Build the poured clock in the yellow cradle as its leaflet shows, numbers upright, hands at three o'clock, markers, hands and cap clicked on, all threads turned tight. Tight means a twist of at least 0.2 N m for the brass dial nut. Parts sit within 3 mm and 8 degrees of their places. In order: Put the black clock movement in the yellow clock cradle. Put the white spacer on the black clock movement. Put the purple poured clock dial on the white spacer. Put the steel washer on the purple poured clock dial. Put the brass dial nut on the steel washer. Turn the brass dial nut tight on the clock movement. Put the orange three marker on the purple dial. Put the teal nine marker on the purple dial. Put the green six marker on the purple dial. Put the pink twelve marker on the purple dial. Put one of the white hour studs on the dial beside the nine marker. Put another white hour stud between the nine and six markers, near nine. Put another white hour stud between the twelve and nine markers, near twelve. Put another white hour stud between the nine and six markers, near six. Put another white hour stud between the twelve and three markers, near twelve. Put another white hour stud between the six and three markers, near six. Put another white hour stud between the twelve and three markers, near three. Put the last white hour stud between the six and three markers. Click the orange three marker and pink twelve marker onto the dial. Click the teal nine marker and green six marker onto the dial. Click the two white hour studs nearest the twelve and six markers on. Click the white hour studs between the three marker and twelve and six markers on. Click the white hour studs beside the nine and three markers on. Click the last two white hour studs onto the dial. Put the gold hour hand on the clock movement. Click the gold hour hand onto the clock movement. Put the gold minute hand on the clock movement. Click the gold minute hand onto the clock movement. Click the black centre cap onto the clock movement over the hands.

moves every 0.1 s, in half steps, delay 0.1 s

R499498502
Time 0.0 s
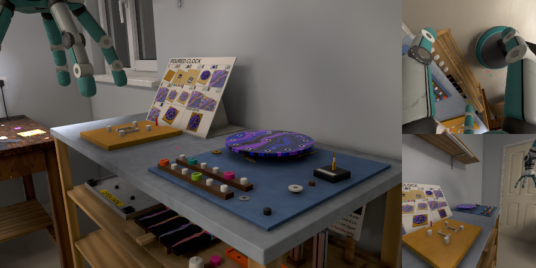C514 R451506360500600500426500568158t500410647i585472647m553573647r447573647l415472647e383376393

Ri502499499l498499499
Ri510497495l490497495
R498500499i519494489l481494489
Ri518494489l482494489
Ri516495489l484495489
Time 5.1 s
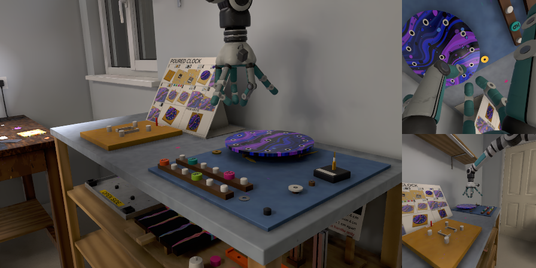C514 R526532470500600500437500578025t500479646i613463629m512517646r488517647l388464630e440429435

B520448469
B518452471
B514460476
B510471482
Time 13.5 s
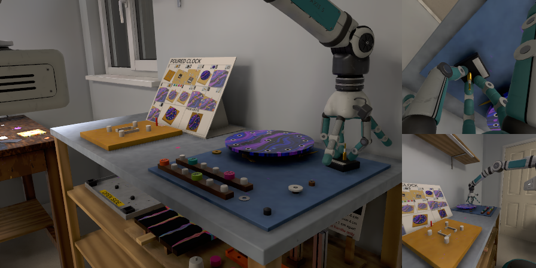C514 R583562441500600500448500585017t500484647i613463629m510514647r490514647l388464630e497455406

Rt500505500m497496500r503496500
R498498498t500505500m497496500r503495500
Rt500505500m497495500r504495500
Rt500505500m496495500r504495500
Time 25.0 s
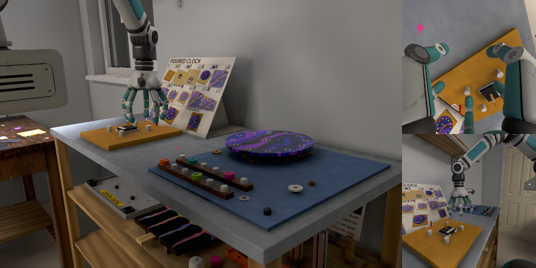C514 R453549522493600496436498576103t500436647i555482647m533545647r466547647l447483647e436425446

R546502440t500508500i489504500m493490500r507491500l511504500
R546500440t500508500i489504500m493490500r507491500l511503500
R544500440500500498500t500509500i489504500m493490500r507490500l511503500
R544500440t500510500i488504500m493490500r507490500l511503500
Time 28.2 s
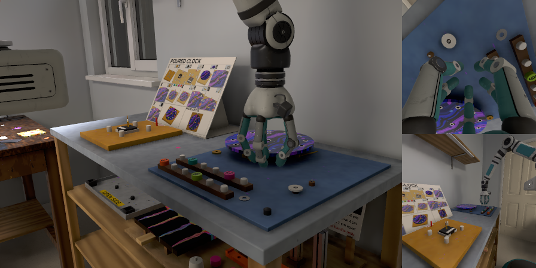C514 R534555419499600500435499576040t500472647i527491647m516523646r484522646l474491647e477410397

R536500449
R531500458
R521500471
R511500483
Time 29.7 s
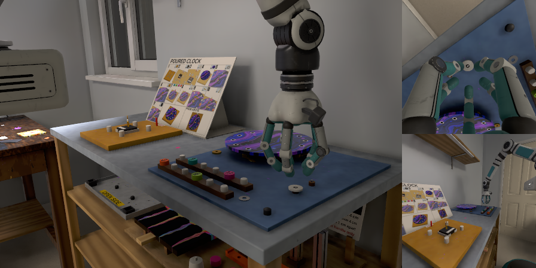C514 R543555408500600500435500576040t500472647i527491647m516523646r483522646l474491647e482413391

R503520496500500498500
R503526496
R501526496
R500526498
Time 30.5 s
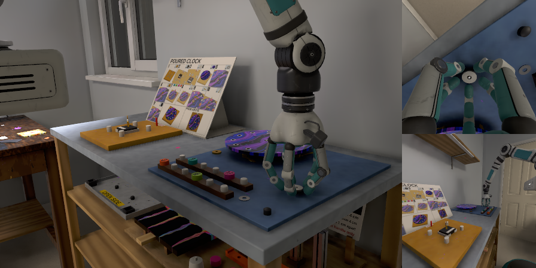C514 R544565407500600500435500576035t500475647i524492647m515521646r485520647l476492647e487419391

Rt500505500i495502500m497496500r503496500l505502500
Rt500505500i495501500m497496500r503496500l505502500
Rt500505500i494501500m497496500r503496500l506502500
Rt500500499i494502500m500499500r501500500l503501500
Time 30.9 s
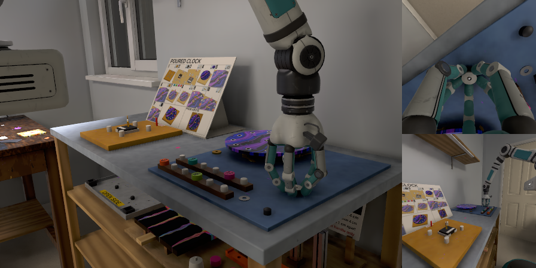C514 R544566407500600500435500576025t500480647i519494647m512517647r488517647l481494647e487420392

Rt500504498i495502497m497496497r503496497l505501497
R498498500t500507496i491503494m494492495r506492495l509503494
R498486500t500509496i489504493m493490494r507490494l512504493
R493474503l511504494
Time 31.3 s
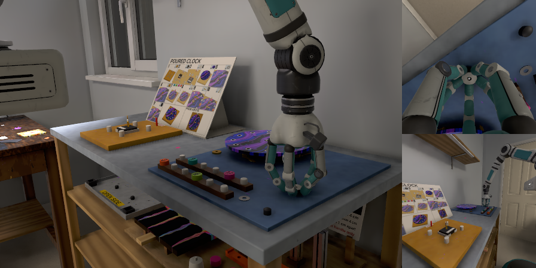C514 R544566407500600500435500576023t500481647i518494647m511517647r489516647l482494647e487420392

R476468525500504500500
R457468552500508500500
R437472577500510500500
R423478593500512500500
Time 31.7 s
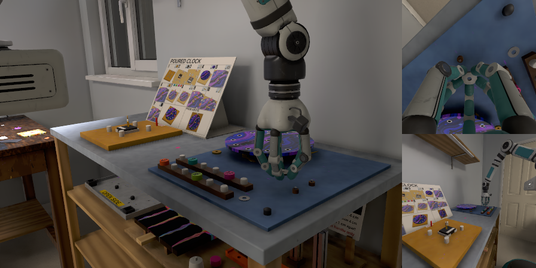C514 R537559416501600500439500579023t500481646i518495647m511517646r489516646l483494647e482414394

R418482599500512500500
R420486599500512502500
R420486599502512502500
R418486599502512500500
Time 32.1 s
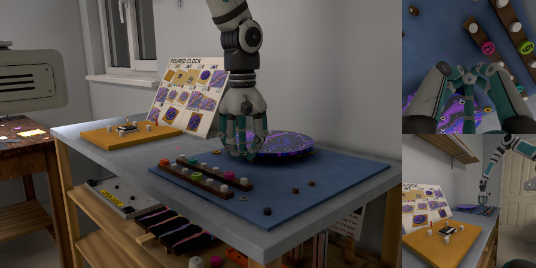C514 R520556438501600499446501584023t500481646i518495647m511517646r489516646l483494646e472409406

R418486599502512500500m495490495r505490495l510504495
R420486599502512502500
R420486599502512502500
R420486599502512500500
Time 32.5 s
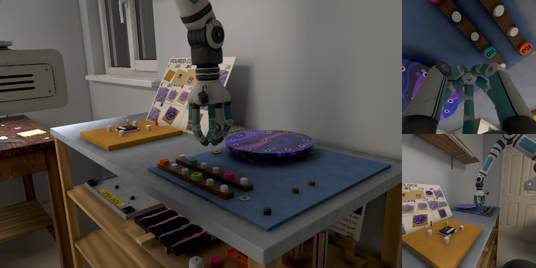C514 R501553461501600499455501589023t500481646i518495647m511517646r489516646l483494647e461407417

R420486597502512500500
R420486597502512502500
R420484599502512502500
R420484599502512500500
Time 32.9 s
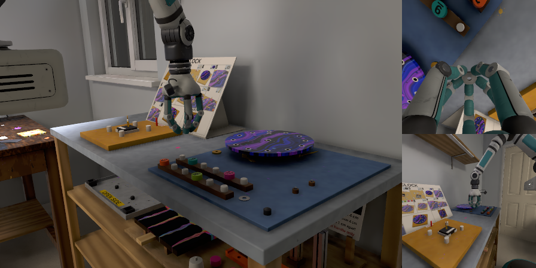C514 R483550483501600500463501593023t500481646i518495647m511517646r489516646l483494647e451408426

R420486597500512500500
R420486597500512502500m496489495l510505495
R420486597502512502500
R420486597502512500500
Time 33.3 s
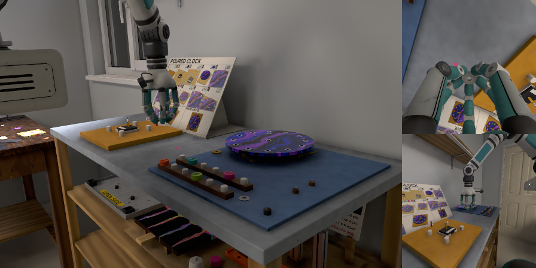C514 R465547506500600499472501596023t500481646i518495647m512516647r489516646l483495647e441413436

R420486597502512500500
R420486599502512500500
R420488599502512500500
R421492593502512502500m494490494l510504494
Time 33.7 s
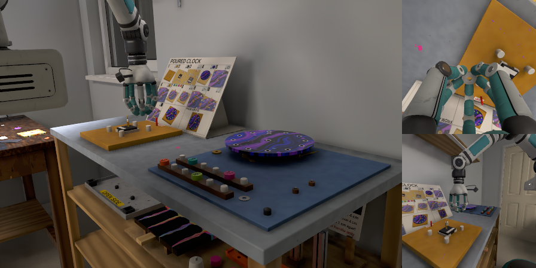C514 R449545526501600499481501598023t500481646i518494647m512516647r489516647l482495647e432422445

R431502580502510502500
R445510564502508500500
R468518539
R485520516
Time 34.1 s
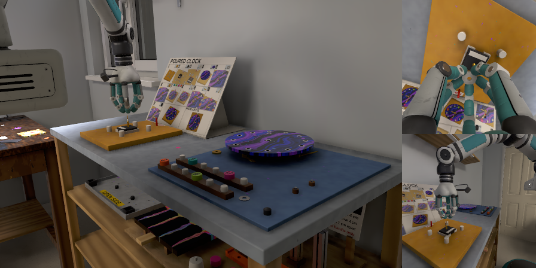C514 R434546545500600499489501599023t500481647i518494647m512516646r489516647l483495646e425437454

R496510501
R500500498
Rt500507497i489505494l510503495
hold
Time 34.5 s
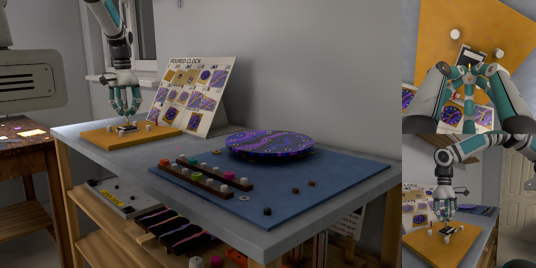C514 R432549547500600500489500599023t500481647i518494647m512516646r489516647l483495646e424441456

hold
hold
R501496496
R501496494
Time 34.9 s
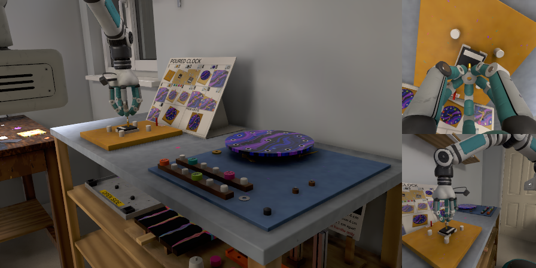C514 R432549547500600500489500599023t500481647i518495647m511516646r489515646l483494647e424441456

hold
hold
hold
R498506498
R497512495t500508496m495490495r504490495l509505495
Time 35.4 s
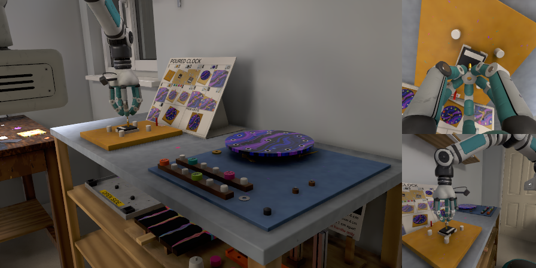C514 R432549547500600500489500599023t500481647i518495647m511516646r489515646l483494647e424440456

R497518495
R499520496
R499522496
R498520498
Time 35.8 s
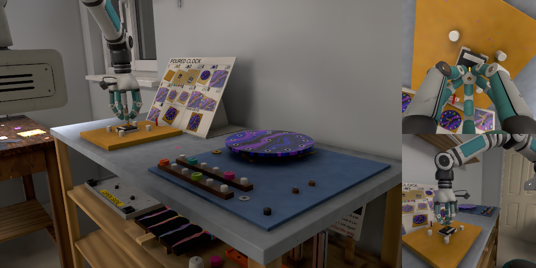C514 R432553547500600500489500599023t500481647i518495647m512516646r488515646l483494647e424443456

R500518498502502500500
R501516496
R501512496500500500500
R498508498
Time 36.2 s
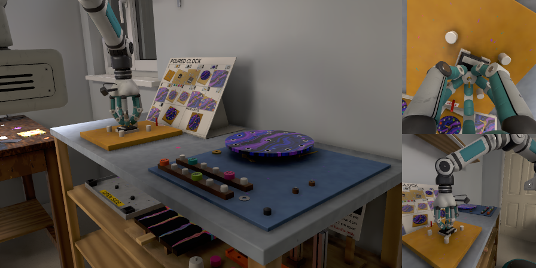C514 R432558547500600500490500599023t500481647i518495647m512516646r488515646l483494647e424445457

Ri489503493r506491494
hold
R501498496
hold
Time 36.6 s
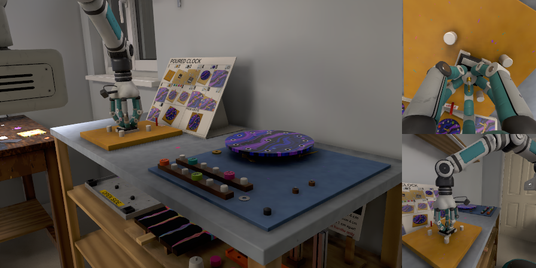C514 R432559547500600500489500599023t500481647i518494646m512516646r489516646l482495647e424447457

Rt500506497i492503496m497492496r504493496l507503496
Rt500502499i497501499m499497499r501497499l502501499
Rt500499500i501500500m500501500r499500500l499500500
hold
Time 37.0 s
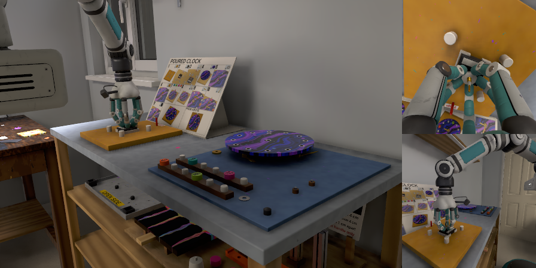C514 R432559547500600500489500599023t500481647i518494646m512516647r489516646l482495647e424447457

Rt500499500m500501500r499500500l499500500
Rt500499500i501500500m501501500r500501500
R499496496t500497500i503499500m502502500r498502500l497499500
R499494496t500493500i506498500m504505500r496505500l493497500
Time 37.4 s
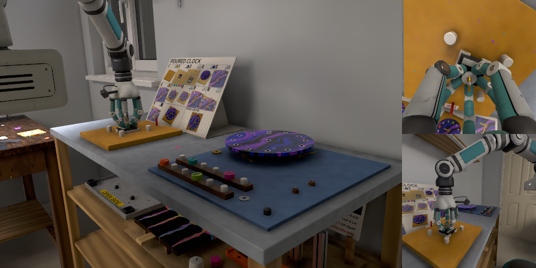C514 R432559547500600500489500599027t500479647i520494646m513518647r488518647l481494647e424447457

R500490498i505498500r497504500
R500484498t500497500m502502500l496498500
R500474498
R499452496
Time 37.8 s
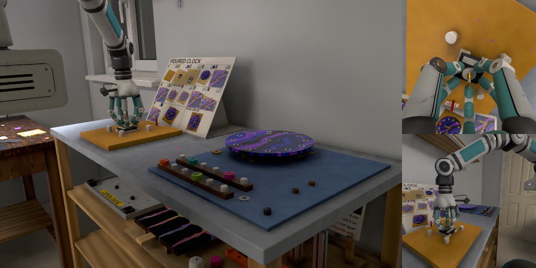C514 R432557547500600500489500599038t500473647i525492646m516522647r484521647l475492647e424445457

R499436496
R500442498
R501464496
R500482498
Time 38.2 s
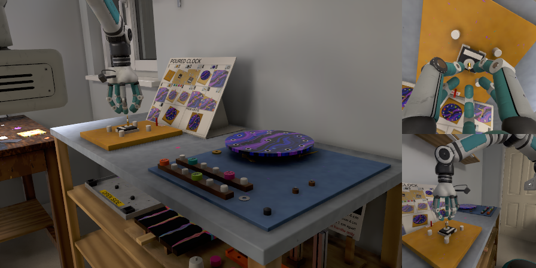C514 R432546547500600500489500599037t500473647i525492646m516522647r484522647l475492647e424438455

hold
hold
hold
B499500500
B493500500
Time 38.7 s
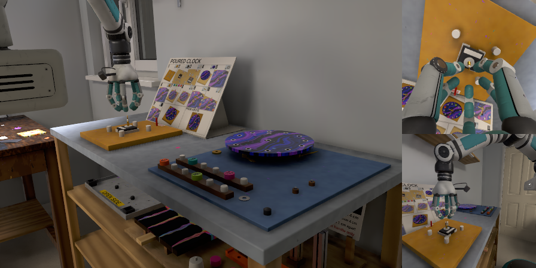C514 R432544547500600500489500599037t500473647i525492646m516522647r484522647l475492647e424438455

R499496496 B481500500
B467500500
B456500500
B447500499
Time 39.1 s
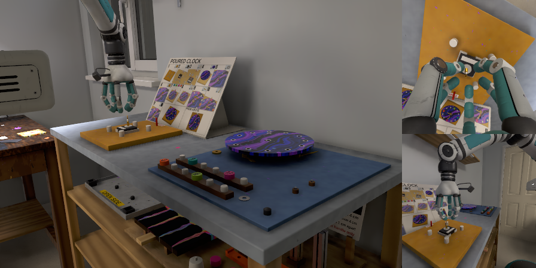C514 R426545542500600500489500599037t500473647i525492646m516522647r484522647l475492647e417437449

B442501499
B440501500
B442500500
B447500500
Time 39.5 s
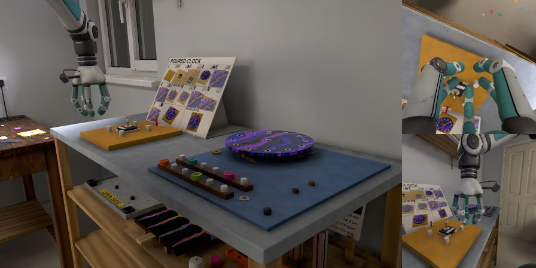C514 R405544527500600500489500599037t500473647i525492646m516522647r484522647l475492647e397437435

B455500500
B466500500
B478500500
hold
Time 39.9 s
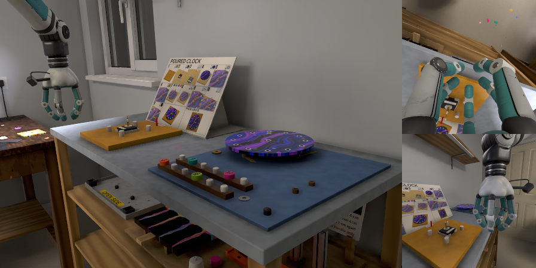C514 R389544514500600500490500599037t500473647i525492646m516522647r484522647l475492647e381438422

hold
hold
hold
hold
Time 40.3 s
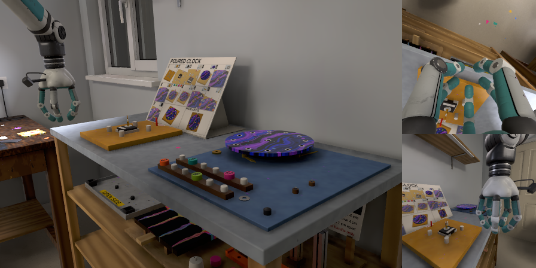C514 R388544513500600500490500599037t500473647i525492646m516522647r484522647l475492647e380438421

hold
hold
hold
R511498492500504498500t500499500i502500500m501501500r499501500l499500500
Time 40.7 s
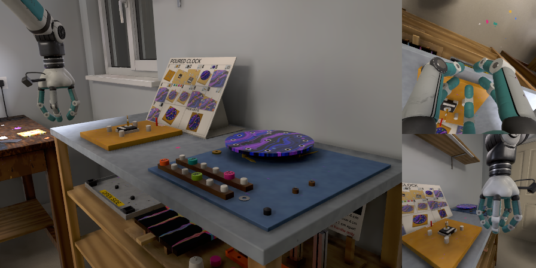C514 R388544513500600500490500599037t500473647i525492646m516522647r484522647l475492647e380437421

R524498486501508494500t500498500i502499500m501502500r499502500l498499500
R546496477503514490500
R566498466504520486500
R587496459507526483500i501500500l499500500
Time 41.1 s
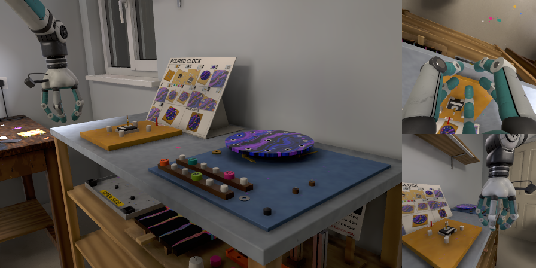C514 R394544511504600501496499600041t500472647i527491646m517523647r484523647l473491647e381434420

R602496453511530479500
R609496452513532480500
R609496452515532482500
R611494452519532483500
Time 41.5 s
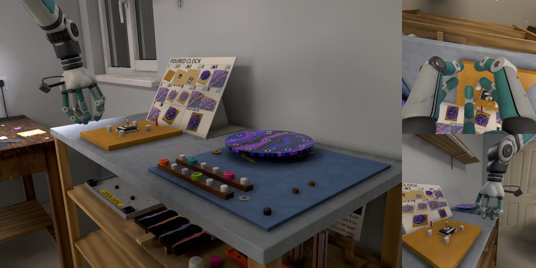C514 R416544502519598506518491598042t500471647i527491647m517524647r483524647l472491647e387426414

R611492452523532483500
R609494452524530486500
R609496452526530490500
R609496450529530492500
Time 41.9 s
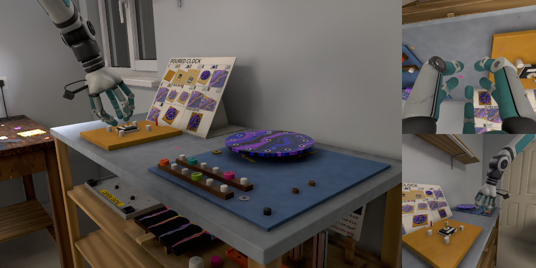C514 R441543492532593515538472588042t500471647i528491647m517524647r483524647l472491647e396419408

R609496450531530495500
R603502447534534503500
R597504448539538510500
R582504452540540516500
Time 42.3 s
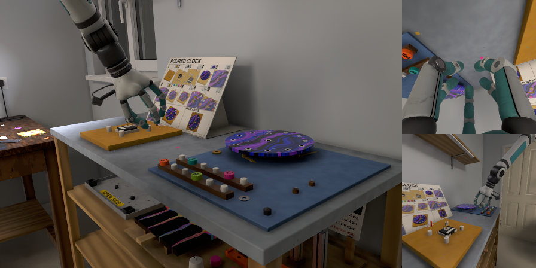C514 R466543481539588528557453567042t500471647i528491647m517524647r483524647l472491647e406416400

R569506456537542520500
R567504460537544522500
R569502462537544522500
R571500462539542522500
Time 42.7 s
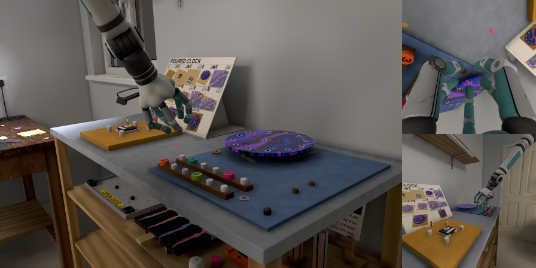C514 R483545472538583541581449529042t500471647i528491647m517524647r483524647l472491647e417416394

R575498463541540523500
R581498460541538523500
R590496455543536523500
R599496448547528525500
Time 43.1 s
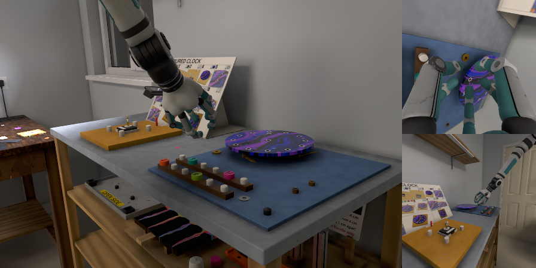C514 R500545465539575553592462487042t500471647i528491647m517524647r483524647l472491647e427419387

R602500439548520530500
R600508430547514534500
R592512427545508537500
R576514429539502536500
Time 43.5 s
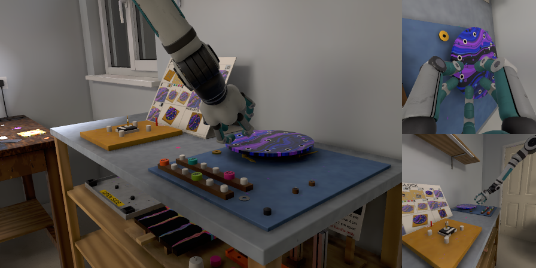C514 R522545453534562571593493463042t500471647i528491647m517524647r483524647l472491647e442430376

R556516436529500533500
R535512455516498525500
R518508472508498513500
R508502487505500505500
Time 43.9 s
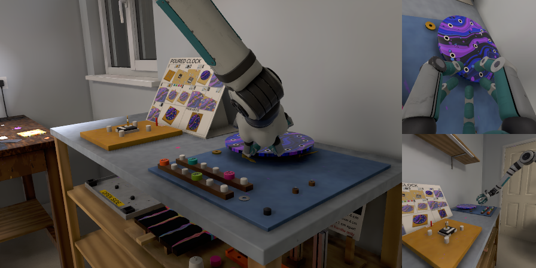C514 R535549440519551584590524464042t500471647i528491647m517524647r483524647l472491647e453445365

R501498496
hold
hold
hold
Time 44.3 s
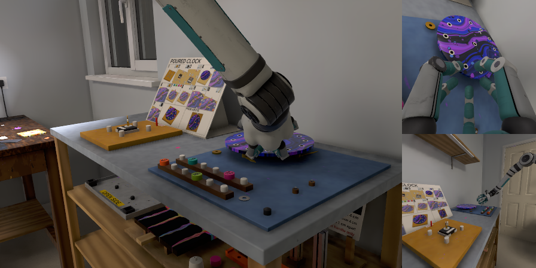C514 R536549438518550585590527465042t500471647i528491647m517524647r483524647l472491647e454447363

hold
R498498502
R496500501
hold
hold
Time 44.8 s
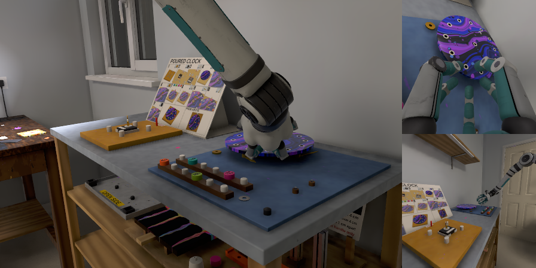C514 R536550438518550585590527465042t500471647i528491647m517524647r483524647l472491647e454447364

hold
R498502500
R498508500
R498518498498500500500
R500526498
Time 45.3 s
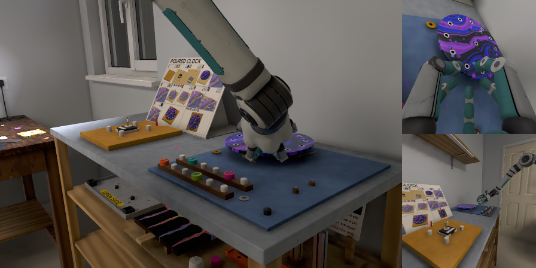C514 R536551438518550585590527465042t500471647i528491647m517524647r483524647l472491647e454448364

R501534504500500500500
R500536510
R504522525
R506508537
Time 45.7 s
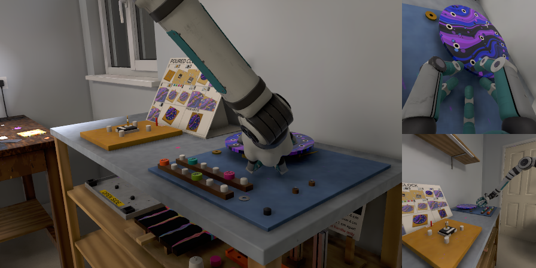C514 R536559440518550585590527465042t500471647i528491647m517524647r483524647l472491647e455455365

R507500544
R507498544
R506498539
R505496531
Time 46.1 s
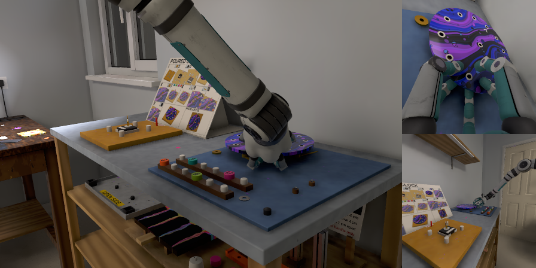C514 R538560450518550584590527465042t500471647i528491647m517524647r483524647l472491647e455461369

R503498521
R500498510t500502500i498500500m499498500r501498500l502501500
R500498502502500498500t500505500i495501500m497496500r503495500l505502500
R500500500506500499500t500505500m497496500
